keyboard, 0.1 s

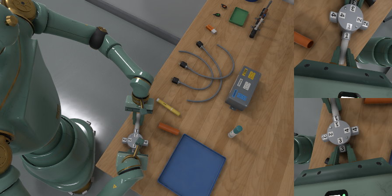R 3 973 227, 5 87 50, 99 0 -11, 23. L 17 975 362, -5 90 -43, -99 0 11, 19. Camera 990, 5 90 44, 100 -6 0

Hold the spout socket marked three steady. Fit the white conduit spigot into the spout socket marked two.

R> x10 L> w3 x18
